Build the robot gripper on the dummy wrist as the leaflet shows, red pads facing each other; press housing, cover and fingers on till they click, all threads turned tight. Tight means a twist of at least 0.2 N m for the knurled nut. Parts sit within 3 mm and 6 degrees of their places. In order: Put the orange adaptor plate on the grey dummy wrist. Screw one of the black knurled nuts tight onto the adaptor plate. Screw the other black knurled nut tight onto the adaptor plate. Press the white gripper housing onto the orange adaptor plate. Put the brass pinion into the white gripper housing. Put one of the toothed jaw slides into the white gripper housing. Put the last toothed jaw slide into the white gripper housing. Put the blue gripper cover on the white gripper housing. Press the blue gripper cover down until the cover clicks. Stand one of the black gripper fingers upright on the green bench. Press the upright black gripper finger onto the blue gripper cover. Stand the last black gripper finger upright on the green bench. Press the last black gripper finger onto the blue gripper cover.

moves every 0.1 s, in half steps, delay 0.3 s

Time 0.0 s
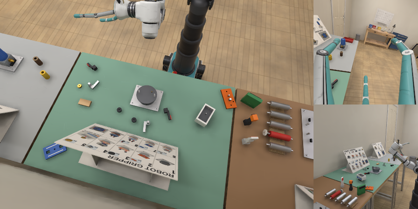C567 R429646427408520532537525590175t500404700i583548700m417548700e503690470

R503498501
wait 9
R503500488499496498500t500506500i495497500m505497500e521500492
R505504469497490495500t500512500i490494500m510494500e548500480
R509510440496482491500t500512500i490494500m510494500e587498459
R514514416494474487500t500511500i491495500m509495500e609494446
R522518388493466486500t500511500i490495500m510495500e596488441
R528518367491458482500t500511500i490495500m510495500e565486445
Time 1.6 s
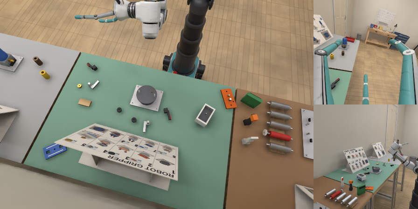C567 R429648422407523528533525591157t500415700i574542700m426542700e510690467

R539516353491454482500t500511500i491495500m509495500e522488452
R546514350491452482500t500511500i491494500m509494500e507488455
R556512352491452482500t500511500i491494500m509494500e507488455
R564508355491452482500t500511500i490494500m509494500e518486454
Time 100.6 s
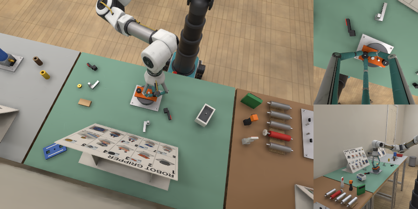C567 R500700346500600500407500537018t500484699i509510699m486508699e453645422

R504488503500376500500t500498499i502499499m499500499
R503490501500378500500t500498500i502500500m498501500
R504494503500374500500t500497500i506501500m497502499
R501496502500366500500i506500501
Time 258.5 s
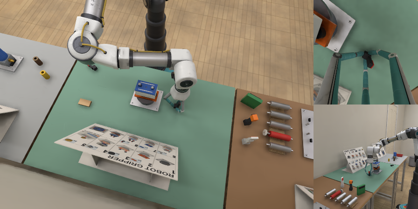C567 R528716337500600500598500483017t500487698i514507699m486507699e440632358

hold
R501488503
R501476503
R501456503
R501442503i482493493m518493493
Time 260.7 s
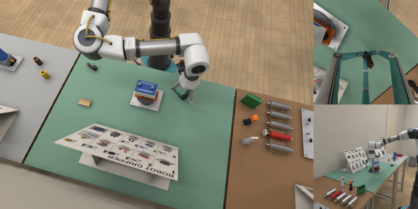C567 R541701346500600500598500482017t500488698i514508699m486508699e454626366

B497565495
B498562495
B498557495
R496498499 B498549495
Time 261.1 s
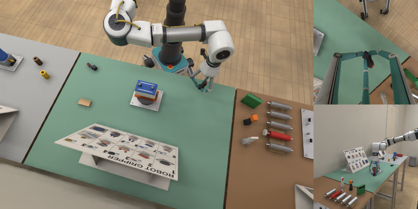C567 R564701361500600500598500480017t500488699i514508699m487509700e475626381

B499540496
B499528498
B499515499
hold
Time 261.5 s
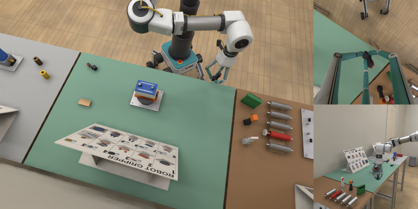C567 R580700371500600500598500479017t500488699i514508699m487509700e490626393

hold
hold
Rt500507498i481494493
hold
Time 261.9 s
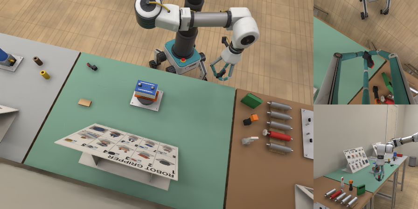C567 R582701373500600500598500479017t500488699i514508699m487509700e492626396

hold
hold
hold
hold
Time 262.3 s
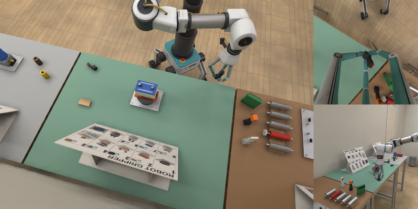C567 R582701373500600500598500479017t500488699i514509699m487509700e493626395

hold
R497486501
R491472501
R473452497
R450440493t500506498m519493492
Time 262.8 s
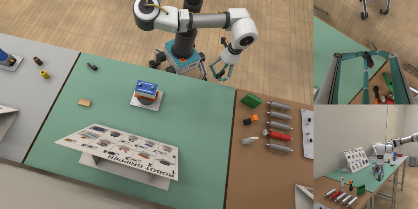C567 R582700373500600500598500479017t500488699i514509699m487509700e493626395

R419434484
R391434478
R367440474501502498500
R355446472
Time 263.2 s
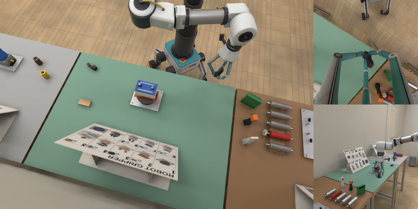C567 R575692371500600500598500479017t500488699i514509699m487509699e487622396

R349454472
R347460471500500500500
R348466469
R346470468500500500500
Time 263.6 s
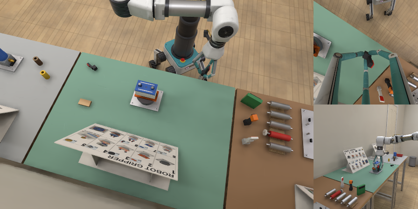C567 R552683366501600500597499478017t500488699i514509699m487509699e468613404

R344474468500502500500t500505499i480495493m519494493
R343478470
R343482470498502499500
R347484471
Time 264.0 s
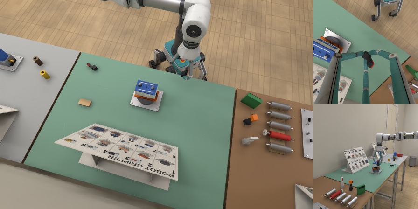C567 R527679360502600500597498478017t500488699i514509699m487509699e452605416

R358488471
R373494474499500497500
R393500479
R414504484
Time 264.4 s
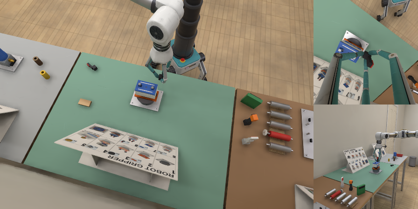C567 R502677355503600500597497477017t500487699i514509699m487509699e442598427

R439508491
R460510494
hold
R491502501
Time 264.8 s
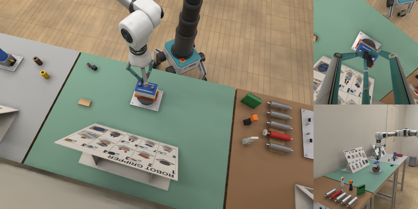C567 R486677351504600499597496477017t500487699i514509699m487509699e438594432

hold
R501498503
hold
hold
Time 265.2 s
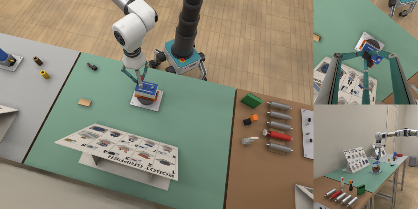C567 R483679351504600499597496477017t500487699i514509699m487509699e438594433

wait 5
R503496503
hold
hold
R502496505500502500500
R502498505502504501500
R502500507503504503500m519495493
R500504506503504503500
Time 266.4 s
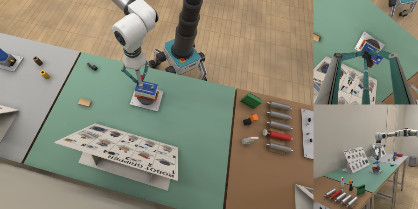C567 R483679351504600499597496477017t500487699i514509699m487509699e438594433

R500506506
R501508504
R501508504
R501510503
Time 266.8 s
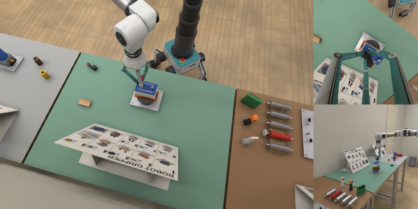C567 R483680351502600501597498475017t500488699i514509699m487509699e439594432

R501510503
R501512503
R501512503
R501510503
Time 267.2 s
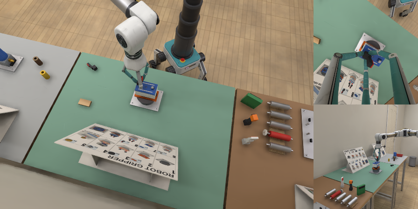C567 R483682351502600501597498474017t500488699i514509699m487509699e439595432

R501510503
R501508504
R501506504
R501496503i480494493
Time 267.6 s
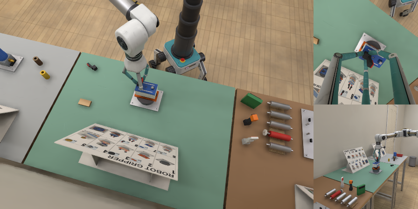C567 R483684351502600501597498474017t500488699i514509699m487509699e439595431

R501496503
hold
hold
hold
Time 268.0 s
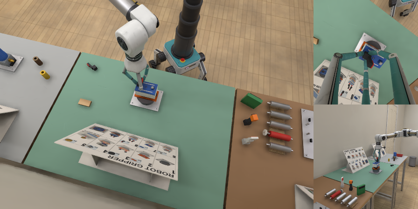C567 R483684351502600501597498474017t500488699i514509699m487509699e439595431

Rm519495494
Rt500508497i474491489m524492491
R501502504t500520492i462484481m537485483
R501508504t500529486i451477471m548478473
R501514504
R501518504t500527488i451478471m549478472
R501520504t500526489i452478472
R501522504i453479474m548479474
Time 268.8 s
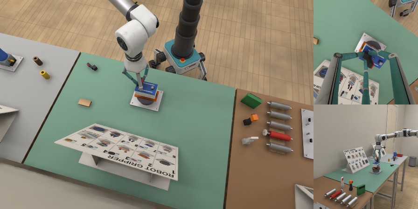C567 R483684351502600501597498474015t500490697i513508698m487509699e439595432

R501522504m547479475
R503524503t500530485i457475475m543474475
R503524503
R505524504
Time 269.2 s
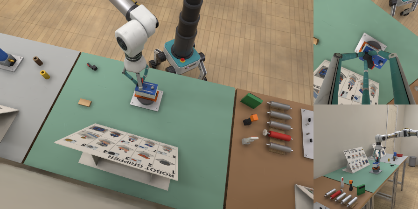C567 R483685351502600500597498474014t500491697i513508698m487508698e439595432

R508520503
R508522503
R508524503
hold
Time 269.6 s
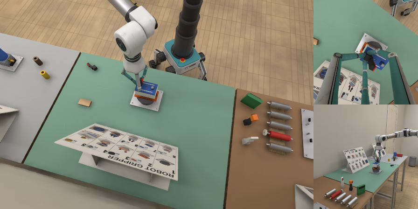C567 R482686352502600500597498474009t500495694i513504697m487504698e439595432

R509526503
hold
hold
R502498501t500514495i475488490m525488490
R503494503t500501500i497499500m503499500
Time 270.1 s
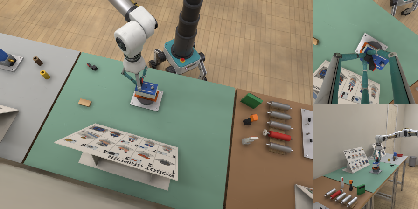C567 R482686352502600499597498474009t500495694i513503697m487504697e439595432

R503494503t500499500i501500500m499500500
Rt500498500i501500500m499500500
R502492505i501500499m499500499
R503488503t500498500i501501500m499501500
R503480503t500489502i506505500m494505500
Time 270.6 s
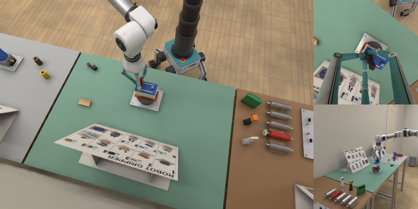C567 R482686352502600501597498474014t500493695i515505698m485505698e439595432

R503474503t500485504i506507501m493507501
R501464504t500487504i505506501
R501458504t500493502i502504501m498503501
R501452503t500497501i501502501
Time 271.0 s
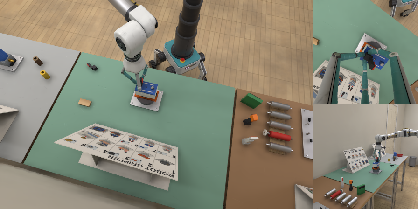C567 R482684352502600501597498474025t500485696i519507698m481508698e439595432

R501452503m500501500
R501456503
R501462503t500499500
R501470503
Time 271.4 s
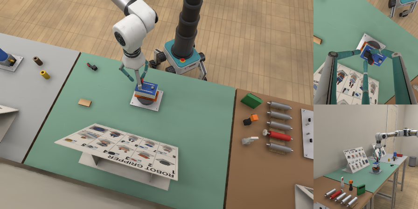C567 R482678352502600501597498474039t500475699i522513699m477512699e438593433

R501478503
R501486503
hold
R501494503
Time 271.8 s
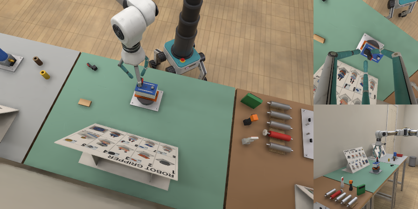C567 R482672352502600501597498474040t500474699i523513700m477513699e438593433

hold
hold
hold
hold
hold
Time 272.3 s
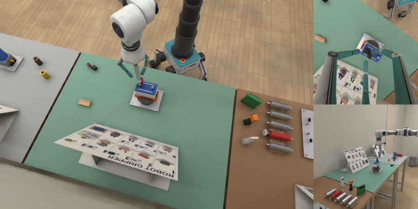C567 R482671352502600501597498474040t500474699i523513700m477513699e438593433

hold
R499498504
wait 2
R492490510498508499500t500504500i496498500m504498500
R479484518497518497500
R454484534494538494500t500504500i496498500
R427490550491556488500t500501500i499499500m501500500
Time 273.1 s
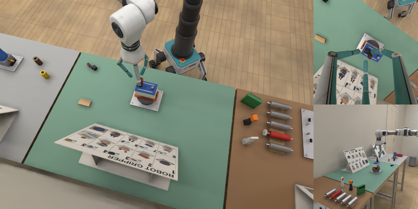C567 R482671352502600501596498474038t500474699i522513700m478513699e438593434

R397504568490578481500t500509497i488493496m511494496e456428624
R377516584488594474500t500501500i498499500m501499500e460420647
R363526593490606469500t500507498i490494497m509494497e468430654
R357534598494610464500t500517495i479488491m521488492
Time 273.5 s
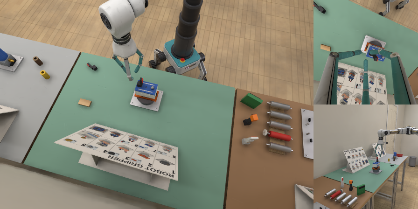C567 R472670358507600495585492449026t500480699i516509699m483510698e432584447

R356542595497612461500t500499501i504502501m497502501
R356552595500610458500m490506504
R356560593503606455500
R359566592506602453500
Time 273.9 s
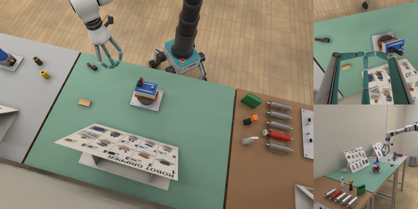C567 R449675372519597483537477410000t500491696i505502695m494502695e428573472

R364576590509598450500e489558555
R372586584511592451500
R388594575510580455500
R408596563510566461500
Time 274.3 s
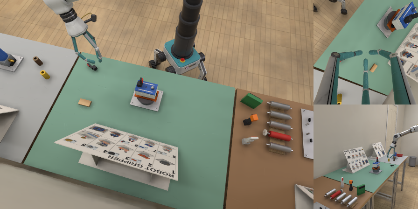C567 R426686386531590470474478406025t500481699i516509699m484509699e427575486

R433592546509546469500
R455582531507532479500
R475564517506518489500
R490546509
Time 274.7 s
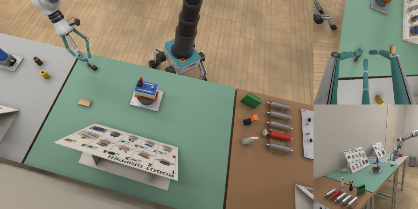C567 R410701396538584461435494424025t500481699i516509699m484509699e425588490

R499524504
hold
hold
R504498501500500500500
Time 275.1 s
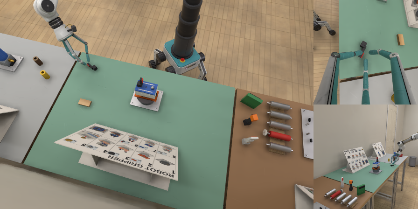C567 R406710398540583460429500429025t500481699i516509699m484509699e424595487

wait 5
R504498499
R505498498
hold
hold
hold
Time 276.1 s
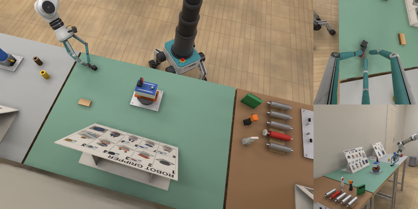C567 R406711398540583460429500429025t500481699i516509699m484509699e425596487

Rt500488501i490494501m510494501
Rt500488500i488493499m512493499
Ri488493498m512493498
Ri494497498
Rt500499500
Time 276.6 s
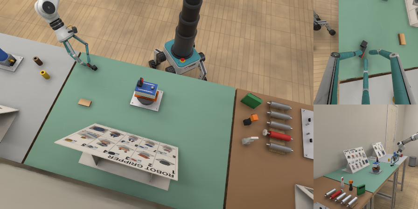C567 R406711398540583460429500429023t500475700i512506700m488507700e425596487

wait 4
R502500501
R502504501
R502508501
R503510499
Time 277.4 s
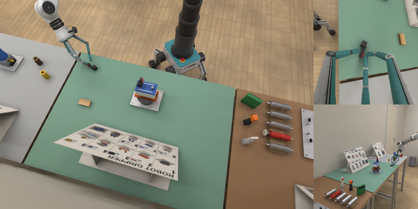C567 R406711398540583460429500429016t500469699i505502698m495502698e425596487

R503510499
R503512499
R504512501
R504512501
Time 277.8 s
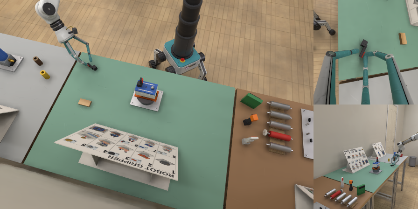C567 R406713398540582460429500429016t500469699i505502698m495502698e425597486

R504512501
R504512501e501528485
R504512501e502530494
R503510499e502536494
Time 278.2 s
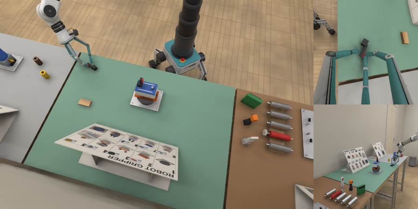C567 R406715398540582460429500429016t500469699i505502698m495502698e425599485

R502506501
R504496501m503500500e500506487
Rm504500500e500500483
Rt500500501
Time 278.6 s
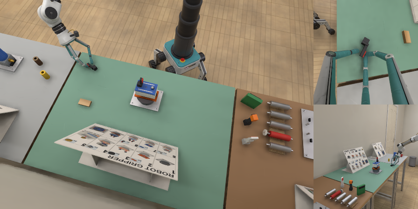C567 R406717398540582460429500430015t500469699i506502698m496502698e425602486

Rm502499499
Rm501499499
Rt500500499
Rt500514499
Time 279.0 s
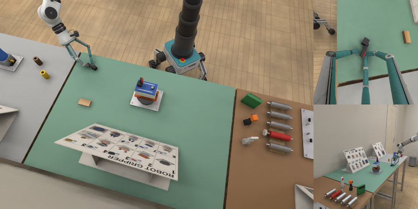C567 R406717398540583460429500429016t500469700i506502699m496502698e425601485

R502496501
Rt500511500
hold
hold
hold
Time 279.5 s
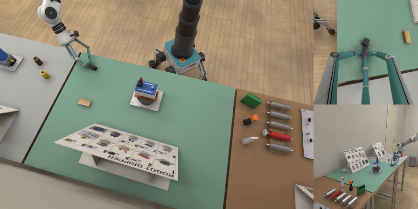C567 R406717398540583460429500429009t500480700i505503699m495503698e425600485

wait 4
Rt500518496
Rt500519495
Ri496497499m503497499
Ri494491497m504491498
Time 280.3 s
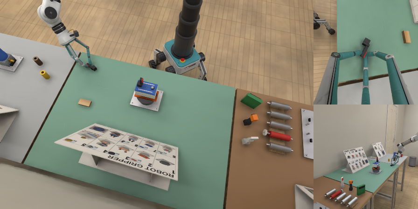C567 R406717398540583460429500429008t500482700i505504699m495504699e425600485

Ri491485495m506485496
Ri489480493m507480494
Ri488478491m509477493
Ri488478490m511477491
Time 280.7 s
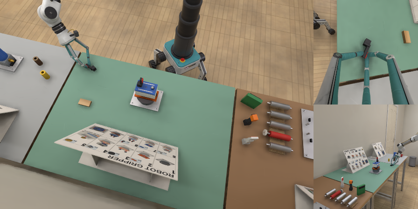C567 R406717398540583460429500429008t500486699i505507699m495507699e425600485

hold
hold
R504490499
R504478499
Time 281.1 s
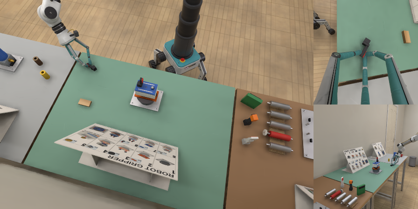C567 R406717398540583460429500429008t500479701i505499698m495499698e425600485

R504462499
R504452501
R504456501
R504464501
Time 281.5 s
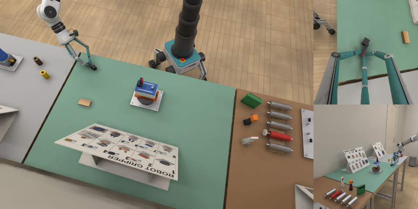C567 R406714398540583460429500430009t500478701i505498698m496498698e425599486

hold
hold
hold
hold
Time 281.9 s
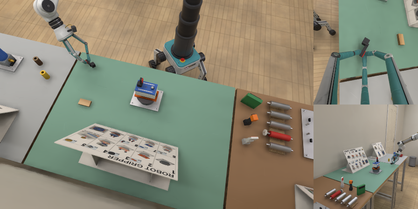C567 R406708398539583460429500429009t500478701i505498698m496498698e425595488

R506484500
R511470500500498506500
R527450495500494519500
R548438491499488534500
R570438487498482546500e514390514
